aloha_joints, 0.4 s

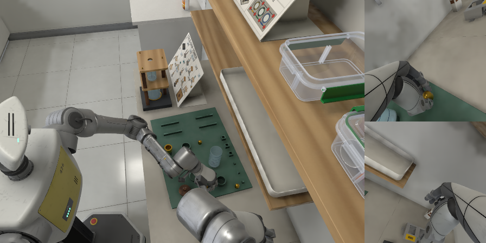R joints 92 58 -47 87 -107 96 -135, 658 -172 528, 0 0 -100, 100 0 0, 104, tips 9 -10 133, 25 112 135, 7 113 135, -11 113 131. L joints 29 35 -43 110 21 -74 42, 633 161 66, 0 0 -100, -97 25 0, 14, tips 16 -35 134, 26 -65 135, 6 -64 135, -11 -46 60. Torso joints 797. Base. Camera 510 -342 1200, 1 62 -78, 100 -1 0
[0.500, 0.609, -0.742, 1.917, 0.374, -1.300, 0.738, 0.13, 0.016, -0.035, 0.134, 0.026, -0.065, 0.135, 0.006, -0.064, 0.135, -0.011, -0.046, 0.060, 1.613, 1.015, -0.827, 1.521, -1.859, 1.683, -2.352, 1.00, 0.009, -0.010, 0.133, 0.025, 0.112, 0.135, 0.007, 0.113, 0.135, -0.011, 0.113, 0.131, 0.797, 0.000, 0.000, 0.000]

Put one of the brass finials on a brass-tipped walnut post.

[0.429, 0.794, -0.603, 2.095, 0.508, -1.348, 0.722, 0.00, 0.017, -0.048, 0.131, 0.024, -0.058, 0.133, 0.006, -0.059, 0.133, -0.011, -0.046, 0.060, 1.613, 1.015, -0.828, 1.521, -1.859, 1.683, -2.353, 1.00, 0.009, -0.010, 0.133, 0.025, 0.112, 0.135, 0.007, 0.113, 0.135, -0.011, 0.113, 0.131, 0.797, 0.000, 0.000, 0.000]
